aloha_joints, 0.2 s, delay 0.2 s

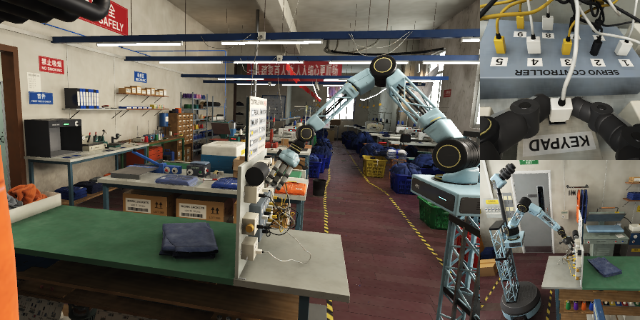R joints 55 41 40 108 -32 15 -81, 773 -237 341, 49 8 -87, 10 98 15, 15, tips 0 -20 175, 30 94 176, 0 19 177, -30 94 177. Torso joints 712. Base. Camera 876 1412 702, 4 -99 -15, -100 -5 3
[0.954, 0.723, 0.706, 1.884, -0.553, 0.263, -1.410, 0.10, 0.000, -0.020, 0.175, 0.030, 0.094, 0.176, 0.000, 0.019, 0.177, -0.030, 0.094, 0.177, 0.712, 0.000, 0.000, 0.000]

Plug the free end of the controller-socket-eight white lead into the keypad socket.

[0.947, 0.732, 0.705, 1.866, -0.554, 0.271, -1.410, 0.01, 0.000, 0.000, 0.166, 0.030, 0.094, 0.176, 0.000, -0.014, 0.162, -0.030, 0.094, 0.177, 0.712, 0.000, 0.000, 0.000]
